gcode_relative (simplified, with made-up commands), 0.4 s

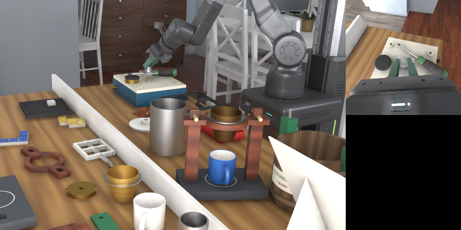R 443 -378 913, 22 -66 -72, -95 -32 0, 21. Base. Camera 1314 1323 1403, -47 -81 -34, -87 49 4

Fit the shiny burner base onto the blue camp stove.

G91 G1 X-0.6 Y1.6 Z0.1 A0.0 B0.0 C0.0 S0.0
